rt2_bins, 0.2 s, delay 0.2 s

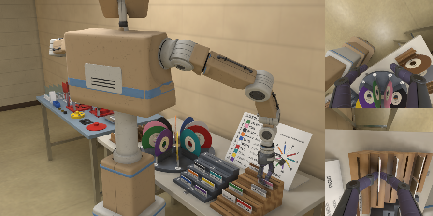R 284 -542 123, 4 -2 -100, -94 35 -5, 0, tips 0 -7 146, 0 7 146. L 266 416 311, -5 -3 -100, 82 58 -6, 52, tips 0 34 146, 0 -34 146. Base. Camera -1020 -877 880, 79 53 -31, 55 -83 -1

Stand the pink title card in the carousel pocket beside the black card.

0 130 137 151 128 128 128 255 128 128 128 128 128 128 128 128 128 128 128 128 149 128 128 128 128 128 128 128 128 128
